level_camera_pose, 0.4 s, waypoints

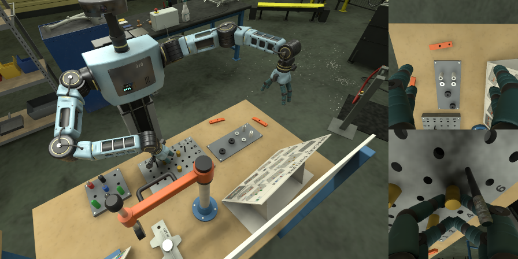R -183 808 549, 13 95 29, -89 -1 45, 15, tips 19 -16 130, 19 15 131, -19 5 127, -19 -5 127. L 363 611 764, 0 100 0, 54 0 -84, 112, tips 19 66 131, 19 -66 131, -19 -66 131, -19 66 131. Base. Camera 862, -4 74 67, 100 5 0
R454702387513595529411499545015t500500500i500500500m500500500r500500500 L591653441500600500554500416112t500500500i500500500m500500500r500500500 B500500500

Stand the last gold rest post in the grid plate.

R454698387513595529411499545015t500498500i500502500m500502500r500498500
